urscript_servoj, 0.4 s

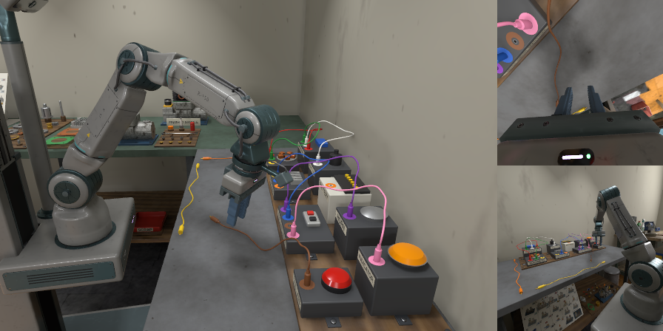R joints 8 31 -40 86 19 83 -8, 465 -274 103, -17 15 -97, -66 -75 0, 28. Torso joints 345. Camera 366 -942 495, 17 91 -37, 98 -19 0
servoj([0.1331, 0.5439, -0.6977, 1.5033, 0.3273, 1.4563, -0.1476])
rq_move(190)
set_torso([0.345])

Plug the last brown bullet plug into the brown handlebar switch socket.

servoj([0.1446, 0.6647, -0.6294, 1.4825, 0.4738, 1.7675, 0.0841])
